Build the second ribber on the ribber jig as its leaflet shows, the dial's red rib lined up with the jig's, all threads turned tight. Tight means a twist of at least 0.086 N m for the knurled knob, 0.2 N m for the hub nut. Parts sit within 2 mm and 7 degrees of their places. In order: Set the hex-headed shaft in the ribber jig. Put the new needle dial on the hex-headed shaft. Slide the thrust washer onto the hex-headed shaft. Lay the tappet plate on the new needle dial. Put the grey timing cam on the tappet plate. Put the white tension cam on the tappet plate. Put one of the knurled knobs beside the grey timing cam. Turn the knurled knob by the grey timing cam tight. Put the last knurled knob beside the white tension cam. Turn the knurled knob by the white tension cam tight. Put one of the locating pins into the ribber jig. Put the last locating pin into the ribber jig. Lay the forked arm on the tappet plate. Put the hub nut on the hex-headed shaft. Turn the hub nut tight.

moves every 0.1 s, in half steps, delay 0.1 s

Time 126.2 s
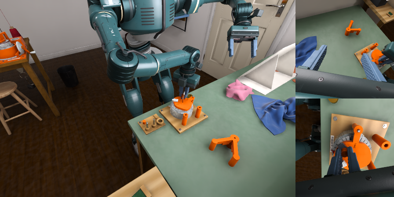C541 R540620388500600499571500429014e479554348 L601573398489564424401500514079e618530514

R502498499500614500500
R503500498497614499500
R500500500500480500500
hold
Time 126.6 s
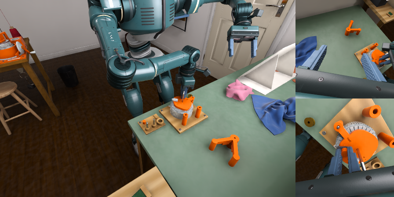C541 R540620388499600500504500400014e477560350 L601573398489564424401500514079e618530514

hold
hold
hold
R499500503500516500500
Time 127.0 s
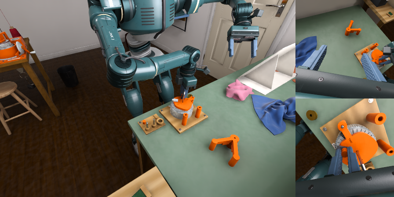C541 R540620388499600500523500403013e477558349 L601573398489564424401500514079e618530514

R499500503500528500500
R499500498500522500500
hold
hold
